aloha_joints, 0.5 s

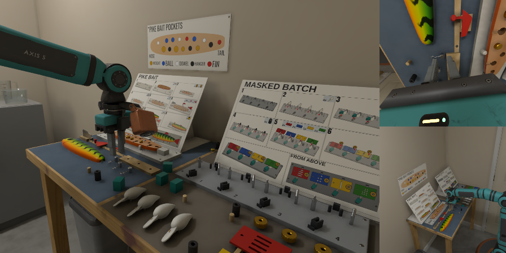R joints 54 2 104 0 74 74, 416 -488 40, 0 0 -100, 78 -62 0, 23. Base. Camera -267 -637 300, 96 -11 -26, -11 -99 3
[0.944, 0.028, 1.821, 0.005, 1.291, 1.296, 0.21, 0.000, 0.000, 0.000]

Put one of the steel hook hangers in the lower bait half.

[0.938, 0.031, 1.846, 0.005, 1.264, 1.283, 0.21, 0.000, 0.000, 0.000]
